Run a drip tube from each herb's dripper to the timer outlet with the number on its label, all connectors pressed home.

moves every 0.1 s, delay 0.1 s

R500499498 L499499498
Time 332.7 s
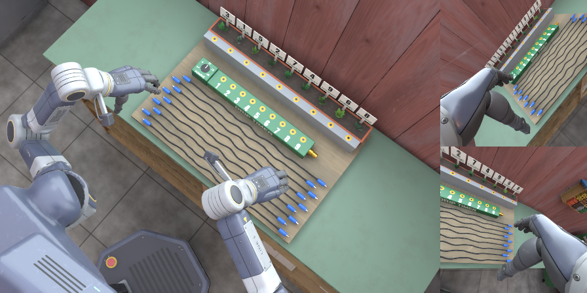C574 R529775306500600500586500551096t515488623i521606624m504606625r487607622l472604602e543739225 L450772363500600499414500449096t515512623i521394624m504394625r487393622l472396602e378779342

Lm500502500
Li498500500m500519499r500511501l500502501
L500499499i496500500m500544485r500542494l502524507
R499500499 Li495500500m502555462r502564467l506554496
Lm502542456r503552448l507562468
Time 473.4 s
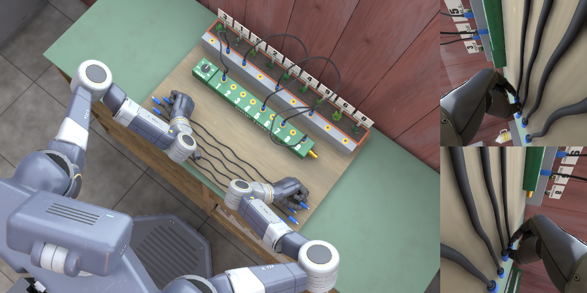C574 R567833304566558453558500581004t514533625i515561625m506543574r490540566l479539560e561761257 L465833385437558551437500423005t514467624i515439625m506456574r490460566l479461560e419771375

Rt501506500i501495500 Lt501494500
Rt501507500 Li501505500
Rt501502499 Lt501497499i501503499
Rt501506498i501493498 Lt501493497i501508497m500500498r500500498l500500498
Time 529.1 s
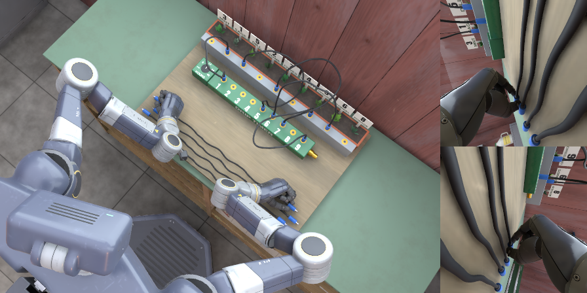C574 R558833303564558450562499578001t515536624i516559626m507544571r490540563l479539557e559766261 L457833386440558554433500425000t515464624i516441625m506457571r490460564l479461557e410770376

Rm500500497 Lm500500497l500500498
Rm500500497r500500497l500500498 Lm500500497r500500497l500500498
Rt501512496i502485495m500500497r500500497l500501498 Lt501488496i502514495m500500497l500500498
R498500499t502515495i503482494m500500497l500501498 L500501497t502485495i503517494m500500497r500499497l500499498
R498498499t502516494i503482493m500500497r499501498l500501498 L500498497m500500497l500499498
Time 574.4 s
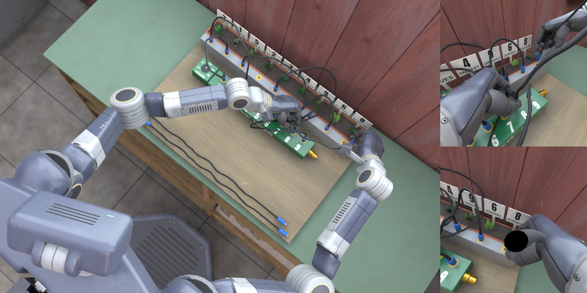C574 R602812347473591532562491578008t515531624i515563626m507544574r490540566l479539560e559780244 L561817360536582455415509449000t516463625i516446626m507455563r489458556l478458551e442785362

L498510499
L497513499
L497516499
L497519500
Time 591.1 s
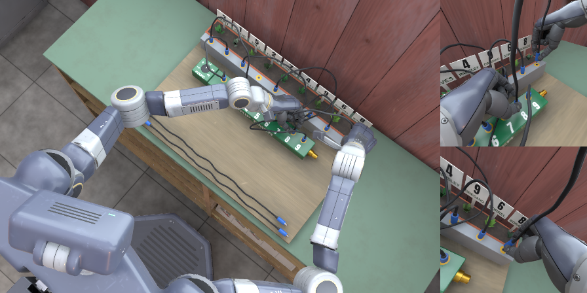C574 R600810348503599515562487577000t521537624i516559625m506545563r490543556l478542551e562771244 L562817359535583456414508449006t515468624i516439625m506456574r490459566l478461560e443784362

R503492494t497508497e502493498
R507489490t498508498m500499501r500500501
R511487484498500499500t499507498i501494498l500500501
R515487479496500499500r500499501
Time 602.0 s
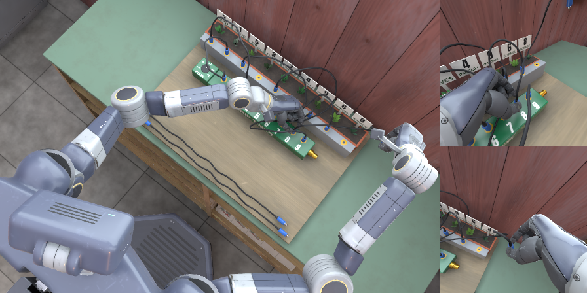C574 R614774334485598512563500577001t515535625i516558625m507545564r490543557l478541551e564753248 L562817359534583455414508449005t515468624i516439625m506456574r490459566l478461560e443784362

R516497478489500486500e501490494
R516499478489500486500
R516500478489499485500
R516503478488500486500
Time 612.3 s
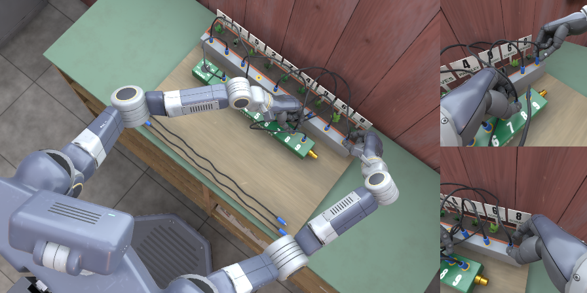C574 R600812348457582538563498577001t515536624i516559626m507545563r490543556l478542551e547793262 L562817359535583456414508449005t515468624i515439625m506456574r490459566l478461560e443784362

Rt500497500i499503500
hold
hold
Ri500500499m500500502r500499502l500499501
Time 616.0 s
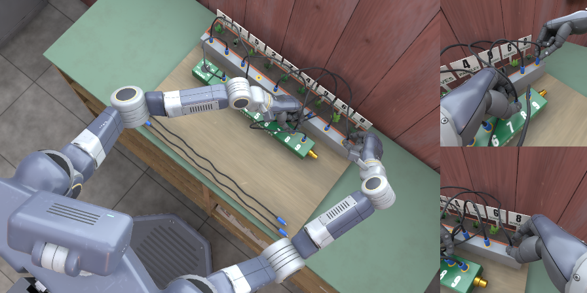C574 R600810347461582542563490577000t517537624i517554625m506545563r490542556l478542551e546796261 L562817359535583456414508449005t515468624i515439625m506456575r490459566l478461560e443784362

R498515499
R498518499
R498520499
R498523499498499501500
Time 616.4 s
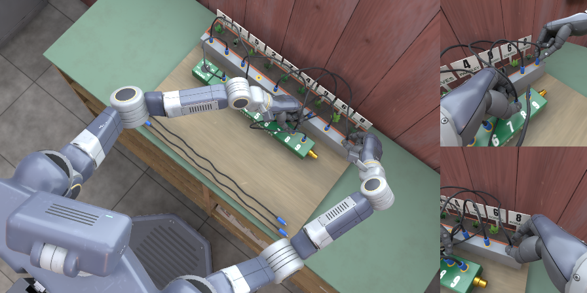C574 R600811347462582543563489577000t518537624i517554625m506545563r490543556l478542551e545797261 L561816359535583456414508449005t515468624i515439625m506456575r490459566l478461560e443784362

R498523499
Rt497506498i501493498m500500501r500500501l500499501
hold
Rt497508498i501490497 Lm500501499
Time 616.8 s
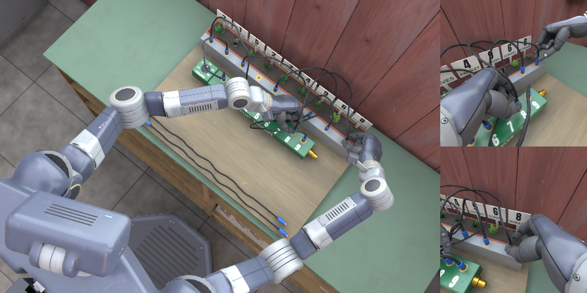C574 R600812347461581544563488577000t520538624i517555625m506545564r490542556l478542551e545797261 L561816359535583456414508449005t515468624i515439625m506456575r490459566l478461560e443784362

Rt496506498i500492497m500500501r500500501l501500501
Ri500493498m500500502r500500501l501500501 L500499501t500499500
R497519499t496502499i500497499r500499502l501500502 L499496502
R497516499t495497500i499502500m500499507r500497504l501497503 L498491505
R497512500t495495501i498505500m500499504r500499505l500499504 L495484509
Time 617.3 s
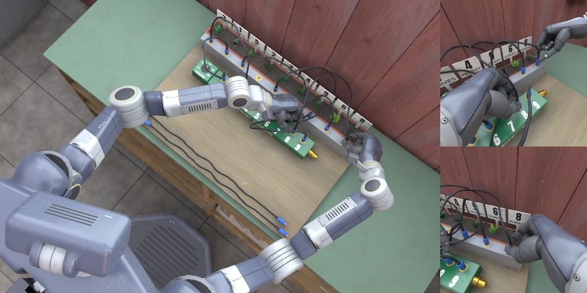C574 R600812347461581544563489577000t520538624i517555625m506545566r490542559l479541553e545797261 L561815360535583456414508449004t515467624i515439625m506457574r490459566l478461560e443784362

R498507501t495495501i498506500m500500506r500499504l500499503 L491476512501500501500
R499500501t495496501i499503500m500500502l500500502 L487467516m500499501
R500487499t497498500m500500502r500500502l500500502 L483460518501499501500e492479512
R501483496i500501500m500500502r500500502 L480457519502499502500e492476512
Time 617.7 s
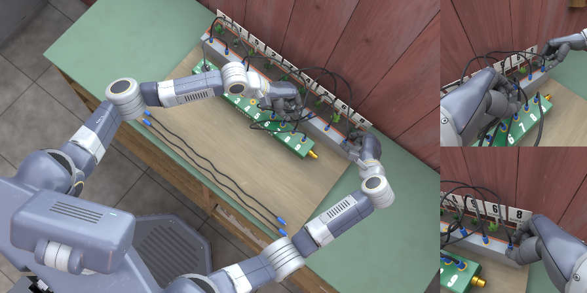C574 R600814348460582541563492577007t515531625i515561626m506544572r490540563l479539557e545797261 L557804367534583456415508449004t515467624i515439625m506457574r490459566l478461560e440780366

R505479492t499501499i500499500r500500502l500500502 L481457520503500502500e494476510
R510474488499500499500t501501500i500499500r500500502 L482458521503499503500e497473509
R514467484 L483458522505499505500e498470507
R517461480498500498500 L483457521507498507500e501465505
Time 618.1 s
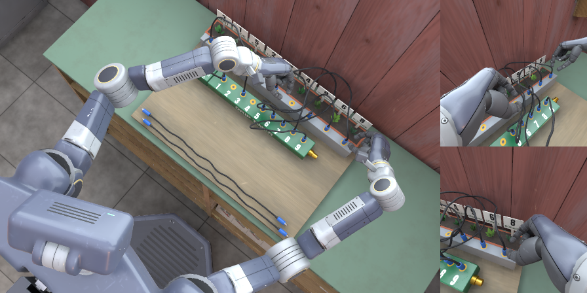C574 R604803344461583541563491577006t514532624i515561626m506544574r490540566l478539559e548792261 L549785376531587461415507448005t515467624i515439625m506456575r490459566l478461560e436768371

R519457478498500497500t501501500 L482457520508498508500e503462503
R519454477496501496500 L481457519509498508500
R517453477495501494500 L480460517509497509500
R517453477493500492500 L476466513510497509500
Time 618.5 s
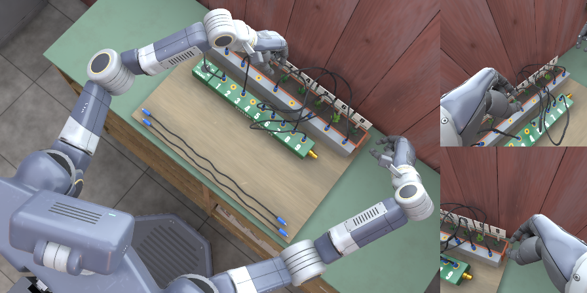C574 R613784334466586537563492577005t515533625i515561626m506544574r490540566l478539559e555781259 L541766386521594473416504445005t515467624i515439625m506456575r490459566l478461560e436752373

R515454477491500490500 L470475507510497509500
R511455478490501489500 L462484501510497509500
R504460479490501488500 L455492496510497510500e473484506
R491468479490501488500 L452496492510497510500
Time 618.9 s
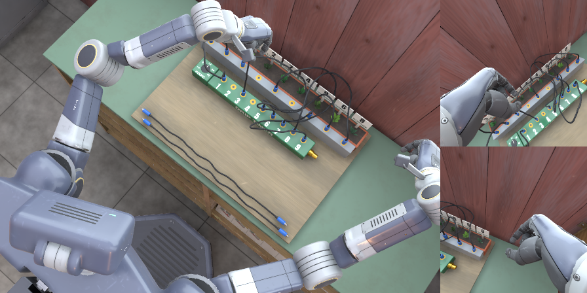C574 R620765324480595525562493578005t515533625i515561626m506544574r490540566l478539559e561764257 L527757389508599489419501442005t515467624i515439625m506456575r490459566l478461560e431742373

R478477480489501488500e503501488 L451499490509497509500
R464488481489500488500 L451502489509497509500
R453495482490500489500 L452505488510497510500
R448500482490501489500 L453509487510498510500
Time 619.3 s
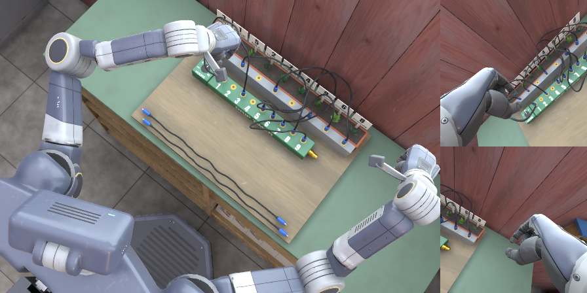C574 R609757315498600510562493578005t515533625i515561626m506544574r490540566l478539559e562764251 L505757385494600505422499437005t515467624i515439625m506456575r490459566l478461560e416737376

R448504482489501489500 L455514486509498510500
R449510482489500489500e500512484 L456518485509497510500e480506502
R451515481489500490500e502503472 L458522485509497509500e482508500
R453521480489500490500e503497467 L459524484509497509500e484511501
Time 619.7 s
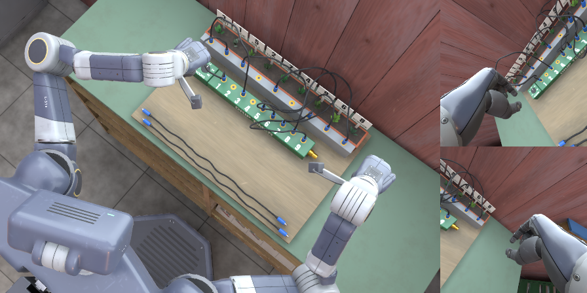C574 R588759306517598494562494578005t515533625i515561626m506544574r490540566l478539559e561772246 L484764380480596519425497434005t515467624i515439625m506456575r490459566l478461560e405736376

R454526480490500489500e502492468 L459524483509497510500
R454528480490501490500e503485470 L459524483509497510500
R455529480489501490500e504476475 L459525484510497510500
R456529481489500490500e504469484 L461527487510497510500
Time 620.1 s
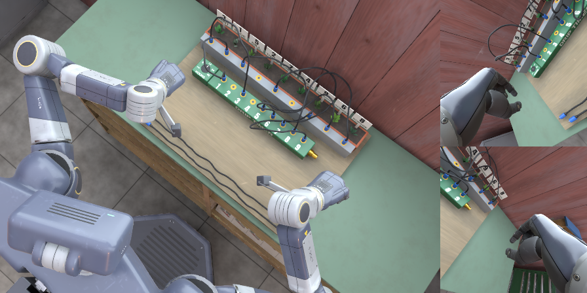C574 R569771297533592478562496578005t515533625i515561626m506544574r490540566l478539559e563769231 L466774373465588532429497430005t515467624i515439625m506456575r490459566l478461560e397739376

R458531483489500490500e504458495 L466529489509497509500
R465536487489501489500e504455511 L473534493509497509500
R473540492490501489500e502460529 L481540498509497510500e516494502
R482546499490501490500e499472544 L489546502509497510500e532485501
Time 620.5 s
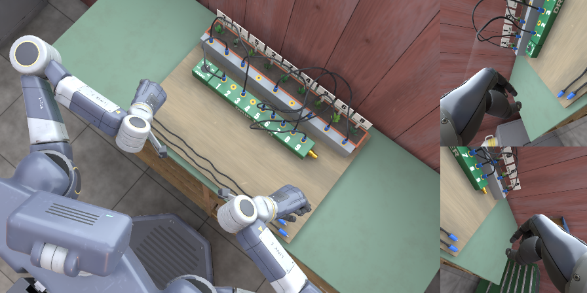C574 R553785290549579464562498578005t515533625i515561626m506544574r490540566l478539559e564752229 L451788370452577542432498426005t515467624i515439625m506456575r490459566l478461560e395739375

R489551504490501490500e496485555 L494548505509497509500e545485500
R494552506491501490500e492499557 L496548507508497508500e551492498
R496551506492501492500e489508553 L497546506507498507500e550504497
R497548505494501494500e486507547 L497543504505499505500e537519500
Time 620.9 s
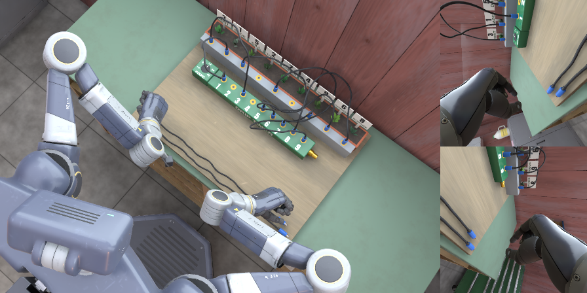C574 R549807291560564452563499578005t515533625i515561626m506544574r490540566l478539559e562745252 L449809373440563549436499423005t515467624i515439625m506456575r490459566l478461560e413734375

R498543503496500496500e485505540 L498538503503499503500e524527501
R499535501498500498500e490510525 L498532502e513525501
R500527500e496514511 L499525501e508518500
R500518500 L501516499e505512500
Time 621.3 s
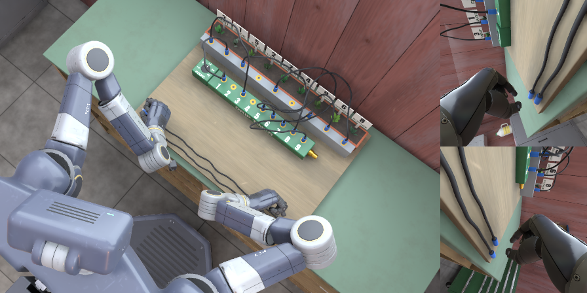C574 R549824293563558448563500577005t515533625i515561626m506544574r490540566l478539559e557749269 L448825375437559551437500423005t515467624i515439625m506456575r490459566l478461560e425744375

R500511500 L501509499
L499504499
hold
R499499499
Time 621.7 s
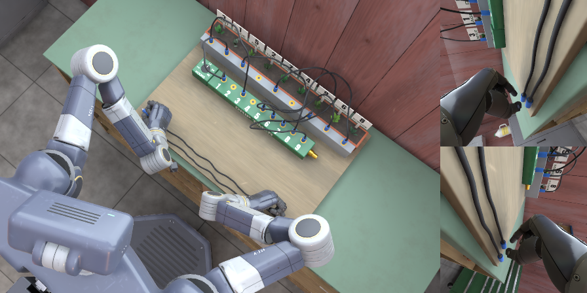C574 R549829293563558449563500577005t515533625i515561626m506544574r490540566l478539559e556753270 L448829375437559551437500423005t515467624i515439625m506456575r490459566l478461560e427748375

hold
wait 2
R500500499 L501500500
R501500499
hold
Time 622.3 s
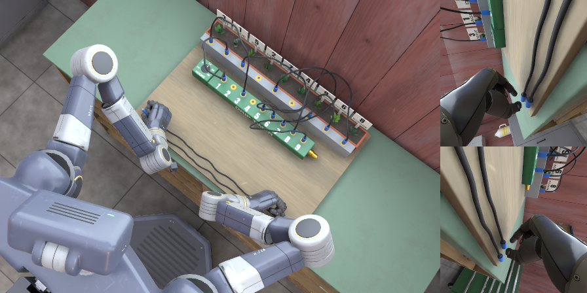C574 R549829293563559449563500577005t515533625i515561626m506544574r490540566l478539559e556753270 L449829375437559551437500423005t515467624i515439625m506456575r490459566l478461560e427748375

L500499499
hold
hold
R499501499 L497501501
R499503499 L494503503
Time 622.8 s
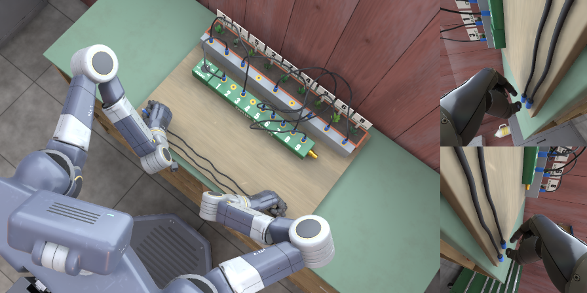C574 R549829293563559449563500577005t515533625i515561626m506544574r490540566l478539559e556752270 L449829375437559551437500423005t515467624i515439625m506456575r490459566l478461560e427748375

R500505499 L493506504
R500506499 L494509504500501500500
R500506500 L498508503501503500500
R499505500500499500500 L502505502500505500500
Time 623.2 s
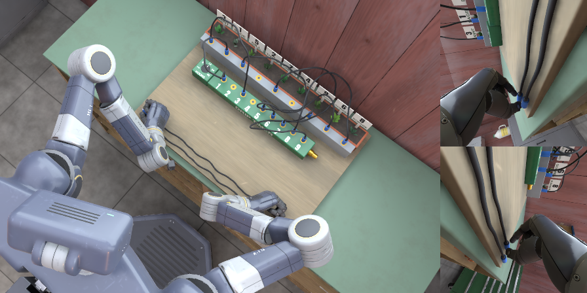C574 R549831293563559449563500577005t515533625i515561626m506544574r490540566l478539559e556754270 L446832377438559552436500423005t515467624i515439625m506456575r490459566l478461560e425749376

R499504499 L505503498500504500500
R499504499 L506501495
R500504499 L506501495
R500503500 L504502496
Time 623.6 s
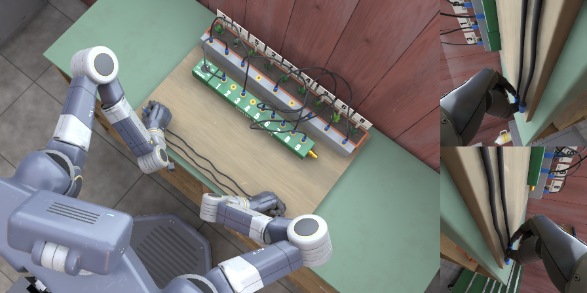C574 R549833293563558449563500578005t515533625i515561626m506544574r490540566l478539559e556756270 L449833377440559555432500426005t514467624i515439625m506456575r490459566l478461560e427750376

L502502497t502500500
Li500501500
hold
Rt501506500i501495500 Lt501496500i501505500
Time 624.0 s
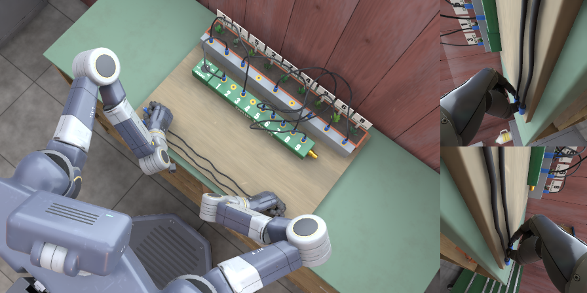C574 R549833293563558449563500578004t514533625i515560625m506544574r490540566l478539559e556756271 L449833376440558555433500426004t514467624i515439625m506456575r490459566l478461560e428751375

hold
Rt501506500i501494500 Lt501496500i501506500
Rt501505498i501495498 Lt501498500i501504499
Rt501509497i501491497m500499498r500500498l501500499 Lt501494498i501508497m500500498r500500499l501499499
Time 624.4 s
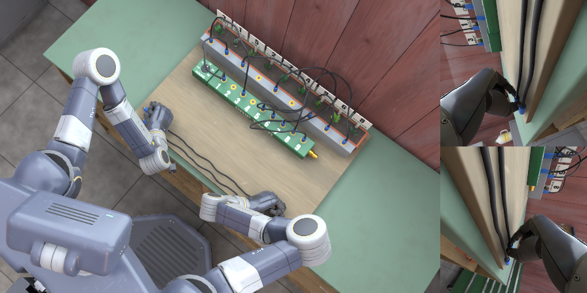C574 R549833293564558449563499578002t514534626i516559627m506544574r490540566l478539559e556756271 L449833376440558555433501426002t515465625i515440627m506456575r490459566l478461560e428751375

Rt501513495i502487495m500500497r500500497l501500497 Lt501490496i502512495m500500497r500500497l501500497
Lt501488496i502513495
R499503498500499501500t501513496m500500497r500500497 Lm500500497r500500497l501500497
Rt502512496m500500497r500500497l501500498 Lt501490497i502513496m500500497r500500497l501499497
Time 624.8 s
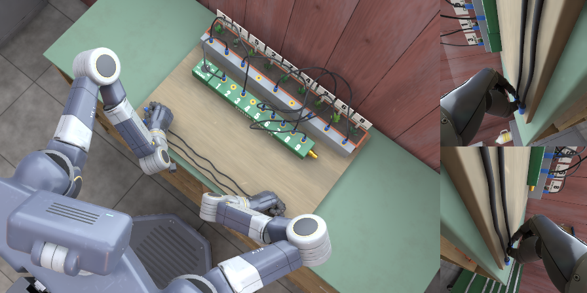C574 R550833293564558449563499578000t514536624i516559626m506544571r490540563l479539557e556756271 L450833377440558555433501426000t515463624i516440626m506456572r490459563l479461557e428751375

Rm500500497l501501498 Lm500500497
Rm500500497r500500497l500500498 Lm500500497r500500497l500500498
Rt502515495i503483494m500500497l500500498 Lt502487496i503517494m500500497l500500498
Rt502517494i503481493m500500497r500500497l500500498 Lt502485495i503519493m500500497r500499497l500500498e493508502
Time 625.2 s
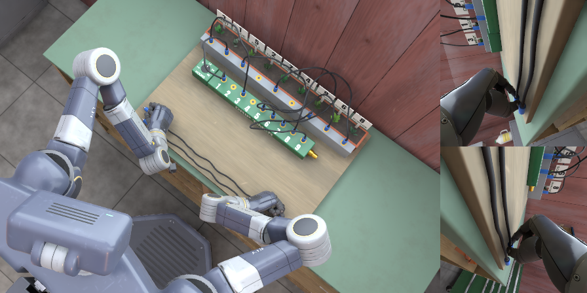C574 R549833293564558450562499578000t515536624i516559626m507544568r491540560l479540554e556756271 L450833376440558555433501426000t515463624i515440626m507456568r490459560l479460554e428751375

Rm500500497l500501498 Lm500500497l500499498e486515503
R499502498m500500497r499501498 Lm500500497r500499498e485515503
R499501498l500501499 L500500497m500500497r500499498l500499499
R500497499 L500496497
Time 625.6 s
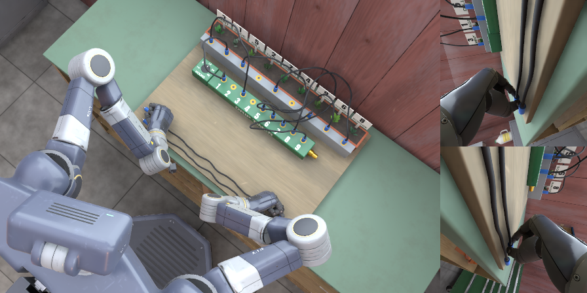C574 R549833293564558450562499578000t515537624i516559626m507544564r490541558l479540552e556756271 L450833376440558555433501426000t515463624i515441626m507455565r490459557l479460552e423755376

R498490499501500503500t502517494m500501499r500501499l500501499 L501489496497501498500
R497481501503500505500t502514495i503484494 L503480496496501496500t502487496i503515495m500499499r499499499l500499499
R494471502504499507500t501509497i502489496r500501499e507473484 L505471494493501494500t502492498i502510497
R493462504506498510500t501508498i501490497r500502499e506466477 L507464492491502493500t501493498i501509497
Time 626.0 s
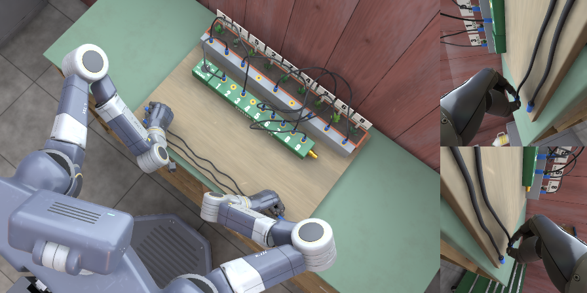C574 R549828294561563452562501579001t514536624i516558626m507545563r490541557l478542551e557752268 L451827375443563553432499427001t515464624i516442626m507455563r490458556l478459551e420752377

R491456506508498513500i501491497e508464465 L510458491488502491500
R491452507509498514500r500501500e507466458 L512454491487502489500m500501501r500500501l500500501
R492451509509498515500t502511497i502490497e506475454 L513453491487503489500t501491497e454484494
R493453512509498515500t502513496i502488496e507498454 L514454492486503489500t502489497i502510497e455506496
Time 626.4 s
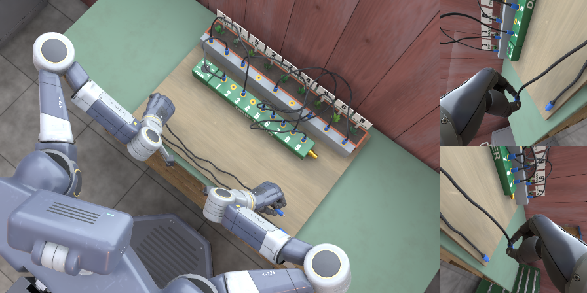C574 R544808297548579462559503581002t514535625i516558626m507545563r490543556l478542551e561737253 L456809371455579541429497430001t515465625i516442626m507455563r490457556l478458551e405737376

R495454515509497515500t502515495i502486495e507514461 L516455495486502488500t502487496i502512496m500500499r500499500l501500500e463515496
R498454518509498515500t502516495i502484494e505514471 L519455497486502488500t502486495i502514495e477511496
R500455520509498515500t502518494i503483493e503515483 L521456498486502489500t502484494i502516494e488504497
R500456521509498515500i504482493 L522457498486502489500t502483493i503517493r500500499e494502499
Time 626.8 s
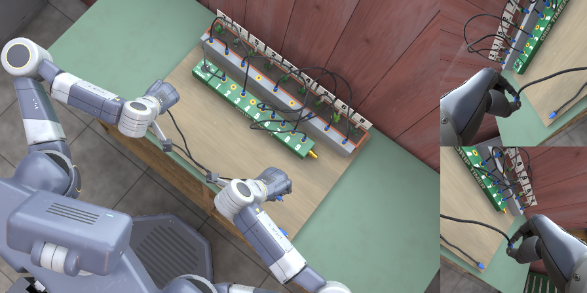C574 R542788305529592475555505583001t514536625i516558626m507545563r490543556l478542551e563738236 L465789368472593524425494434001t515464624i516442626m507455563r490457556l478458551e389740374

R500456522509498515500i503482493 L522457498487503488500t502484494e499503500
R501457523509497515500t502512496i501488496r500500499 L522458499487503488500t502486495i503515494e504502501
R502461525509497515500t503509498i499491497 L524461501486502489500t501490497i501509497l500500499
R504467529510498515500t504509498 L527465502486502489500t501492498i501507498
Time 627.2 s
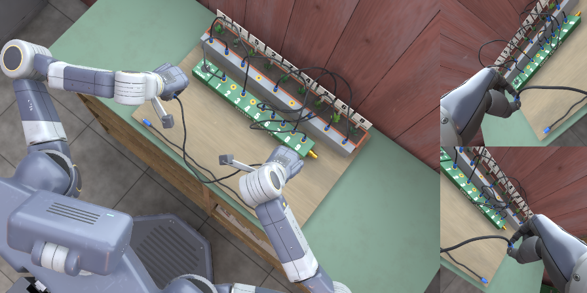C574 R542769316507599489550506586001t513536625i516558626m507545563r490543556l478542551e564741234 L475771367489599504422494438001t515464624i516442625m507455563r490457556l478458551e388741374

R507473534510498515500r500500501 L532471504486502488500l501500500
R510478537509498515500 L536476507486502488500m500500501r500500501l501500501
R511482541509498514500t503510497 L538480510486503489500
R512485543509498514500t503512496i502489496r499500500 L540484511487503489500
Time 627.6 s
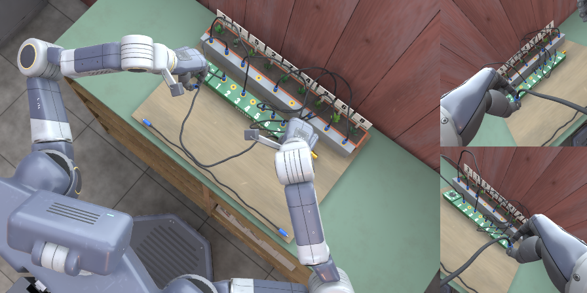C574 R545758333484599502546505589002t514535625i516558626m507545563r490543557l478542551e564745242 L491758369506598482418495442001t515465624i516441626m507455563r490457556l478458551e397744376

R512487543509498515500t503514495i502487495 L541486511487502488500t502490497i502510497
R513489542509498514500t503515495i502485495 L541488512487502488500t502489496i502512496r500500499
R515493542509499512500t504517494i503484494 L541494514489502490500t502487496i502513496m500500499
R517499542508499511500t503519493i503482493r500501499 L540502517490501492500t502485495i502515495l500500499
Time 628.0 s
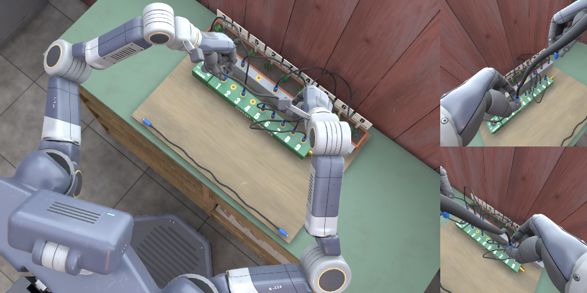C574 R550752353463592514542503591001t515535625i516558626m507545563r489543557l478542551e562749255 L510753374521590462415497447001t515464624i516442626m507455563r490457556l478458551e410749378

R519505541507499509500 L537511519492501493500t502484494i502516494
R520513540505499507500 L533520520494501494500t502483494i503517493
R518520535504499506500 L526529517496500495500e516517496
R515527528503500504500 L517537512498500497500
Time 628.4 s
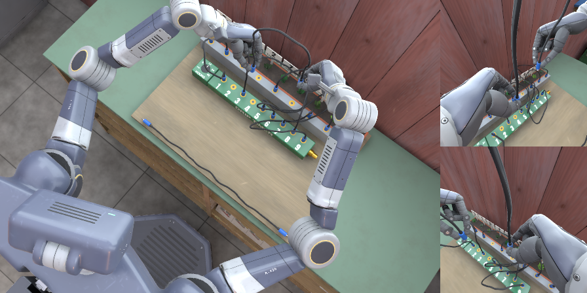C574 R558756371450584520539501592001t515536625i516558626m507545563r490543556l478542551e557752269 L527759382528583451414499449000t515464624i516442626m507455563r490457556l478458551e423756376

R511534519502501502500 L508544506
R506541510502500501500e496519505 L503548501500500499500t502486495i502513495
R502546503t503517494i503483493 L500550499t501491497i501508497
R501549499t503512496i502488495 L499551498t501492498e494530494
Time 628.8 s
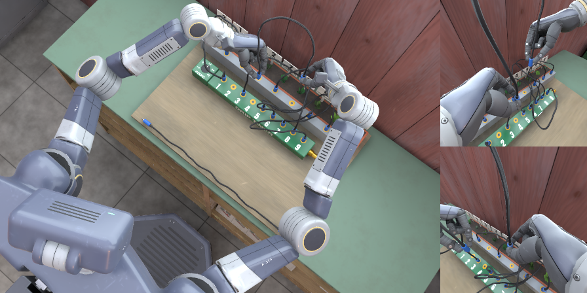C574 R562773379446581522539500592001t515536625i516558626m507545563r490543556l478542551e553757276 L531779385530581450414500449000t515464624i516442626m507455563r490457556l478458551e425767375

R500550499t502509497i501491497 L499552499m500500501l500500501e495527493
R499548499 L499550499e496525492
R498544499 L499545499r500500501
R498538498t502509498 L499539499
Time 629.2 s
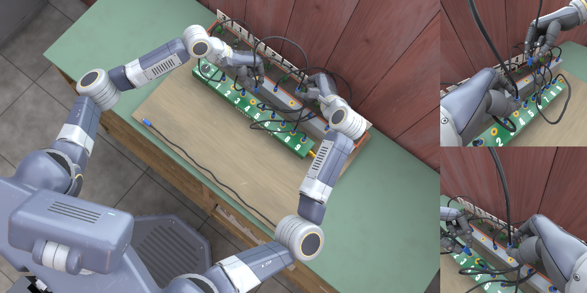C574 R563795380446581523539500592001t515535624i516558626m507545563r490543556l478542551e552770273 L531802385530581450414500449001t515465625i516442625m507455563r490457556l478458551e422779372

R499530498 L499531498
R499522498t501510497m500499501r500499501 L499522499
R499513499 L499514499
R499507499 L499508499
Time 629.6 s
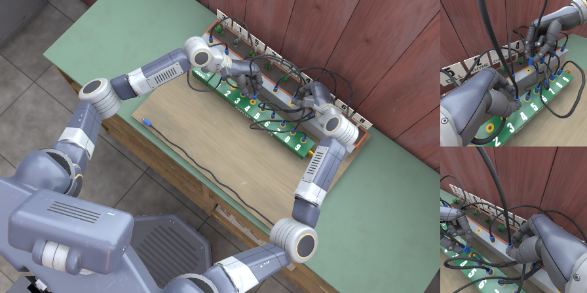C574 R562807379447581523539500592001t515535625i516558626m507545563r490543556l478542551e550778272 L531814385530581450414500449001t515465625i516442625m507455563r490457557l478458552e421787369

hold
hold
hold
hold
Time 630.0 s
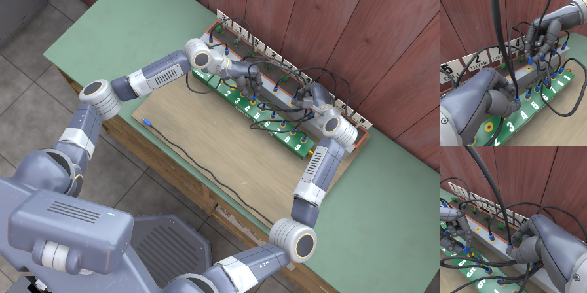C574 R562808379447581523539500592001t515535625i516558626m507544564r490542557l478542551e550779272 L531816385530581450414500449001t515465625i516442625m507455563r490457557l478458552e421788368

hold
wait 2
R498502499501500499500 L500502498501500503500
R497505499502500497500 L500506498502500505500
R498506499 L499506499502500503500
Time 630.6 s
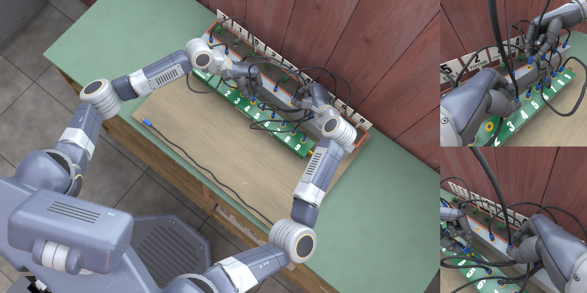C574 R562809380448582523539498592001t515535625i516558626m507544564r490542557l478542551e550779272 L531817385527583451414498449001t515465625i516442625m507455563r490457557l478458552e422787368

R499505499 L499505499
R500504499 L499505499
R499504499 L499504499
R499503499 L500504499
